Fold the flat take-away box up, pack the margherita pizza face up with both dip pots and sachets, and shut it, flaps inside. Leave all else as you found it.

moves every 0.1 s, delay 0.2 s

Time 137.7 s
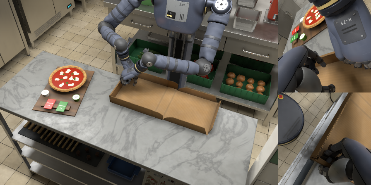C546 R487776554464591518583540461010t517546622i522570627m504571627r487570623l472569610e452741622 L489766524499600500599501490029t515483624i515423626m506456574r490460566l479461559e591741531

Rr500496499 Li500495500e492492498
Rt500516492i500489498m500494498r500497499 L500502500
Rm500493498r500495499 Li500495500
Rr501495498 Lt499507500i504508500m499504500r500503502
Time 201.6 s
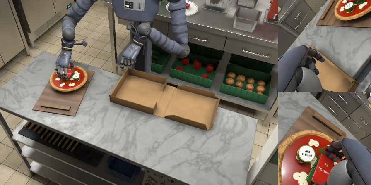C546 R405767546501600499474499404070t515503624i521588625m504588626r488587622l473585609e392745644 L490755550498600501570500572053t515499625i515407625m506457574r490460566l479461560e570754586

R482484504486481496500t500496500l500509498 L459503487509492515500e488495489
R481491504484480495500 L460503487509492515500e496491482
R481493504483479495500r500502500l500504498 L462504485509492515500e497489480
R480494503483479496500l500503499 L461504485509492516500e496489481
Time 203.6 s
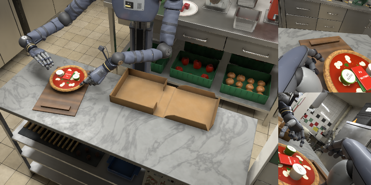C546 R379757548550571450550429450084t515497624i521596626m504596626r488597622l472598606e386740645 L431766532428564527535500594054t515501625i515406625m506457574r490460566l479461560e543752581

hold
hold
R502515500 L501515501
R505530501 L501530502
R505531500 L500532502
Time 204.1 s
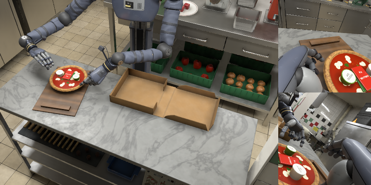C546 R379756548550571450550429450084t515497624i521596626m504596626r488597622l472598606e386740645 L431766532428564527535500594054t515501625i515406625m506457574r490460566l479461560e543752581

R504524499 L497524502
R506514498 L493514503
R508505497 L491505504
R509501497 L490501504e493498499
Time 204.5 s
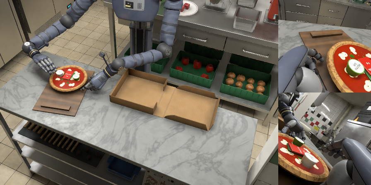C546 R381769548550571450550429450084t515497624i521596626m504596626r488597622l472598606e390743642 L431778533428564527535500594054t515501625i515406625m506457574r490460566l479461560e543753583

R508501497 L490501504e494497497
R505501498 Le496498498
R502500499 L498499500
R501494500 L499494500e502498495
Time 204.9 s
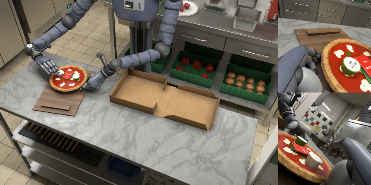C546 R384770547550571450550429450084t515497624i521596626m504596626r488597622l472598606e391744643 L426779535428564527535500594055t516501625i515406625m506457574r490460566l479461560e540753583

R500487500 L499487500e503497493
R500479500 L500479500e502497494
R501475501 L501475501
R501473501t500502501 L501473501i500501501
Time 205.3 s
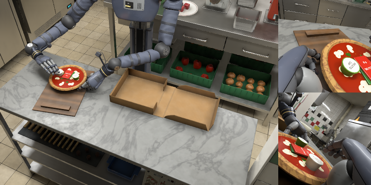C546 R384768546550571450550429450085t515496624i521596626m504596626r488597622l472598606e391744643 L426777534428564527535499594055t514501624i515405625m506457574r490460566l479461560e541752582

R500475500t500503501 L500475500
R500485500 L500484500t501500500
R501495500
Rt501504501 L500499500t501495501i501505501m500500498r500500499l500499499
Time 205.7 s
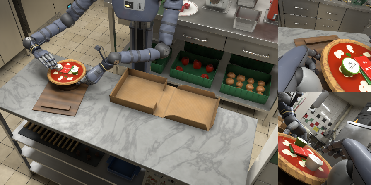C546 R384757547550571450550429450086t515495624i521596626m504596626r488597622l472598606e389742646 L426766535428564527535500594055t514501624i514405626m506457574r490460566l479461560e540751580

Lt501490501i501509501m500500497r500500497l501500497
Rt501504500 Li501509501m500500497
Lm500500497r500500497l501500497
R503499499t501505500 L502499501t502498500i501503500m500500497r500500497l500500497
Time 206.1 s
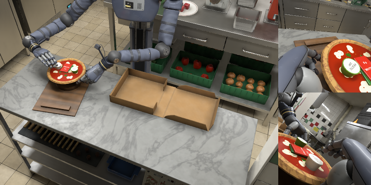C546 R385756547550571450550429450085t515496625i521596626m504596626r488597622l472598606e388742646 L426765534428564527535500594051t514498625i514408626m506457573r490460565l479461558e540751579

R507499499 L506499500t501501500i500499500m500500497r500500497
R514500498e502502505 L513500498t501503500i500497500m500500497l500499498
R522500496 L521500496t501504500r500499499
R530499494 L529499495i501497499m500499500l500499501
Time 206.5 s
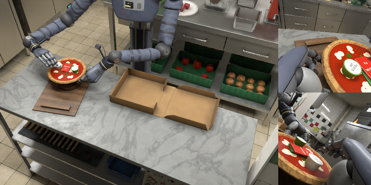C546 R386755546550571450550429450084t515497624i521596626m504596626r488597622l472598606e389742646 L427764534428564527535500594044t514493625i515413626m506457569r490460561l479461555e541751579

R538499493 L537500493t501503499m500500502r500499501l500500502
R542499492t501503501 L542500492t501501500r500499502
R544500492 L544499492t501501500m500500502e540497497
R543499492 L543500492t501501500l500500501e540494497
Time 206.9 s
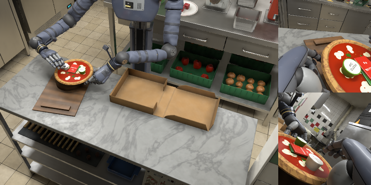C546 R398756544550571450550429450083t515498624i521596626m504596626r488597622l472598606e392745648 L439764532428564527535500594049t514497625i515409626m506456568r490459561l479460555e552752579

R543500492 L543500491t501502500i500499500m500500502r499500501
R543499492 L543499491l500500501
R543499492e510507498 L543499492t502502500r500501502l501500501
R543499492e509506497 L543500492i501499500m500500501l501501501
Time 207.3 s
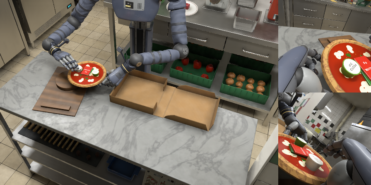C546 R417756540550571450550429450084t515497624i521596626m504596626r488597622l472598606e398749649 L458765528428564527535500594050t513497625i515409625m506456570r490459562l478460556e570750579

R542499492t502503501 L542500492m500500501
R542500492 L542499492i501499500l500500501
R543500492 L542499491m500500501r500500501
R543499492 L542500491l500500501
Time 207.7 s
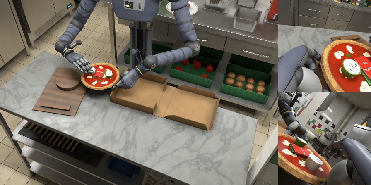C546 R436755536550571450550429450084t515497624i521596626m504596626r488597622l472598606e403753647 L477765524428564527535500594052t514499625i515408625m506456572r490460564l479461558e586745580

R543499492 L542500492
R543499492t501504501 L543500492
R542499492 L543500492
R542499492 L542499492
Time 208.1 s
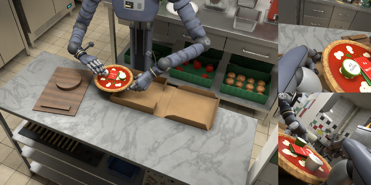C546 R455756532550571450550429450084t515497625i521596626m504596626r488597622l472598606e409756643 L496764520428564527535500594052t514499625i515407625m506456573r490460565l479461559e600738582

R543500492 L542500492
R543500492t501504500 L542500492
R542500492e532508487 L542501492
R539499493e528506488 L538500492
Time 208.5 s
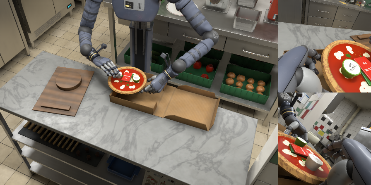C546 R474755528550571450550429450084t515497625i521596626m504596626r488597622l472598606e418759637 L515764516428564527535500594052t514499625i515407625m506456573r490460565l479461559e611731587

R532499494t501504500e514501488 L532500494
R523499496e504499490 L523500496
R514500497e501499493 L514500498m500500501
R507499499e500499496 L507500499
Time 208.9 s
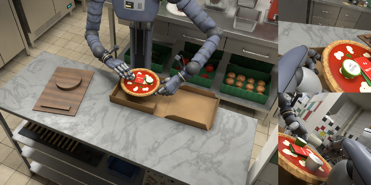C546 R491755525550571450550429450083t515498624i521596626m504596626r488597622l472598606e428761631 L532764513428564527535500594053t514499625i515407625m506456573r490460565l479461559e616728590

R503499500t500502501e500500498 L503500500
R501500500 Lt501501500
hold
Rt501502501
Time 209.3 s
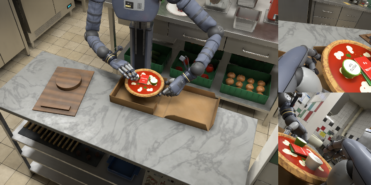C546 R495755524550571450550429450083t515498624i521596626m504596626r488597622l472598606e428761628 L536764512428564527535500594053t514499625i515407625m506456574r490460565l479461559e617727591

R500503500e496498500 L499504500
R499511500e487496499 L499511499
R499516499500501500500e485496499 L498516499
R499517499t501504500e491498500 L498517499
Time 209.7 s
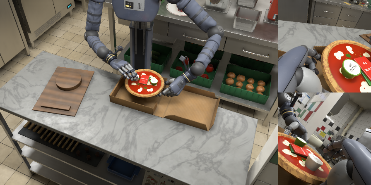C546 R496756524550571450550429450084t515497625i521596626m504596626r488597622l472598606e427761628 L536765512428564527535500594053t514500625i515407625m506456574r490460565l479461559e617727591

R500515499502500501500 L499515500
R502513499505500505500 L500512501
R502511498507500507500 L500510501
R502510497507500507500 L500510500
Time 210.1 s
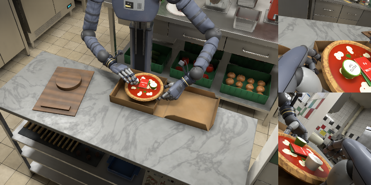C546 R495763523549572450550430449083t515498624i521596626m504596626r488597622l472598606e423759628 L536772511428564527535500594053t513500625i515407625m506456574r490460565l479461559e614731591

R502511497507500507500e503498490 L500509500
R502510498507500507500e499497488 L499508500
R501510498506500506500e499496489 L499507500
R501509498506500506500e500496489 L500507501
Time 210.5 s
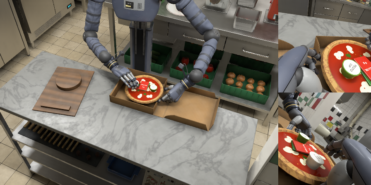C546 R496769523541581458557442442083t515498624i521596626m504596626r488597622l472598606e426759624 L536777511428564527535500594053t513500625i515407625m506456574r490460565l479461559e612733592

R501508499507501507500t500502501e498495487 L500505501
R500505499507501507500e497495486
R498503499507500507500
R498503499507500507500t501502500e499494485
